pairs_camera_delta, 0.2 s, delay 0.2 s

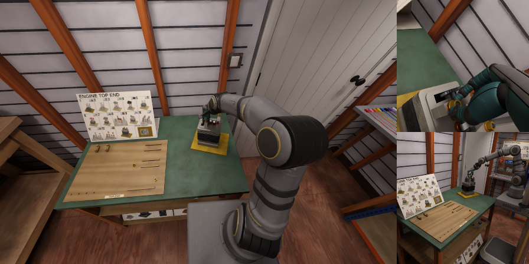R 41 -66 737, 0 65 76, -29 -73 62, 2, tips 12 28 104, 16 48 105, 5 37 59. Base. Camera 746, 0 -65 -76

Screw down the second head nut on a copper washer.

position x=+0 y=+0 z=+0 grip=+6 thumb thumb_x=-4 thumb_y=-3 thumb_z=+0 index index_x=+3 index_y=+5 index_z=+0 middle middle_x=+0 middle_y=+0 middle_z=-1 | base forward=+0 left=+0 turn_left=+0.0
